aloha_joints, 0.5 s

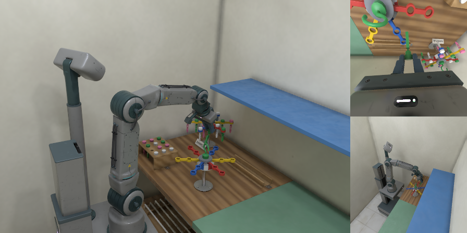R joints -19 -3 -5 105 4 49 -3, 521 126 258, 45 17 -87, -27 96 5, 21. Torso joints 377. Base. Camera -286 -1035 934, 43 81 -40, 89 -46 3
[-0.323, -0.047, -0.081, 1.826, 0.074, 0.859, -0.052, 0.19, 0.377, 0.000, 0.000, 0.000]

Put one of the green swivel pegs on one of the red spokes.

[-0.266, -0.196, -0.359, 2.071, 0.407, 0.591, -0.668, 0.00, 0.377, 0.000, 0.000, 0.000]
